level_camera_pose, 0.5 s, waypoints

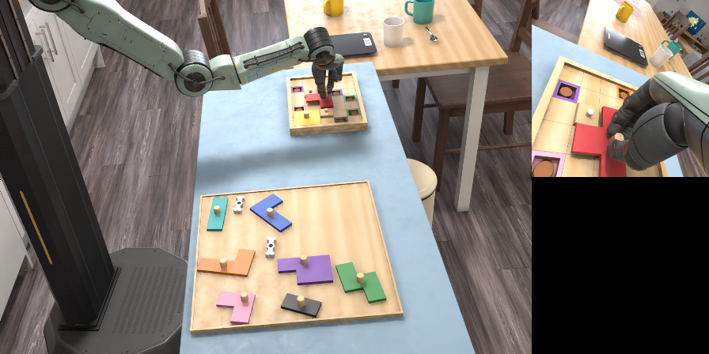R 91 990 1678, -2 100 5, 35 -3 94, 7, tips 19 43 149, 31 67 150, 8 70 149, -14 51 69. Base. Camera 1848, -5 61 79, 100 9 0
R523748669498600505535497594007t500500500i500500500m500500500r500500500 B500500500

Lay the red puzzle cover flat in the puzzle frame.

R522750669498600505537497593000t500505499i499497499m500498499
